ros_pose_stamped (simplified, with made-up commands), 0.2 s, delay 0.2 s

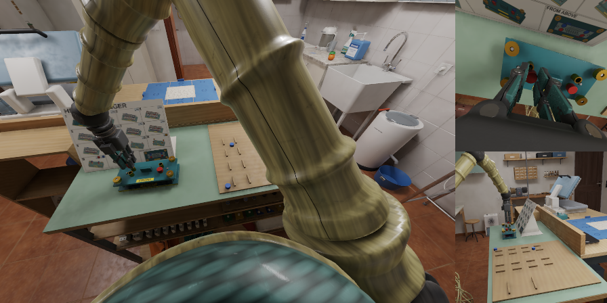R 647 227 120, -1 -1 -100, -20 -98 1, 20. Base. Head -19 46. Camera 127 -27 597, 66 -23 -72, -33 -94 0
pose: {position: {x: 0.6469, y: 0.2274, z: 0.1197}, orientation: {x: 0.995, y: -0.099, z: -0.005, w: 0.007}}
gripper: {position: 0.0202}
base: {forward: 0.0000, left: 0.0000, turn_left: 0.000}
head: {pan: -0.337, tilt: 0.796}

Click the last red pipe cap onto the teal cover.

pose: {position: {x: 0.6477, y: 0.2305, z: 0.1139}, orientation: {x: 0.996, y: -0.094, z: -0.004, w: 0.004}}
gripper: {position: 0.0096}
base: {forward: 0.0000, left: 0.0001, turn_left: 0.000}
